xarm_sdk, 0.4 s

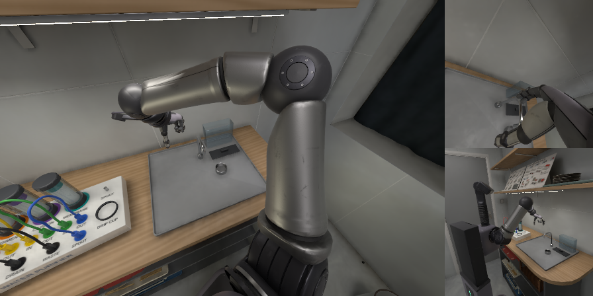R 503 -199 1085, 0 1 -100, 52 -85 -1, 73, tips 13 -3 104, 20 82 105, 5 82 106, -8 34 56. Base. Head -43 45. Camera 110 -60 1411, 52 -48 -70, -68 -74 0
arm.set_servo_cartesian([503.2, -198.6, 1085.4, -179.4, -0.4, 31.5])
arm.set_gripper_position(767)
arm.move_thumb(12.7, -3.3, 104.1)
arm.move_index(20.3, 81.9, 105.4)
arm.move_middle(4.9, 82.1, 105.6)
arm.move_ring(-8.4, 33.9, 55.5)
base.move(0.0, 0.0, 0.0)
head.move(-42.6, 44.7)

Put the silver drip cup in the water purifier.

arm.set_servo_cartesian([503.7, -197.1, 1085.5, -179.4, -0.3, 31.5])
arm.set_gripper_position(773)
arm.move_thumb(12.8, -3.5, 104.1)
arm.move_index(20.7, 82.5, 105.4)
arm.move_middle(5.4, 82.4, 105.6)
arm.move_ring(-8.4, 33.9, 55.6)
base.move(-4.7, -14.1, 0.0)
head.move(-42.5, 44.7)
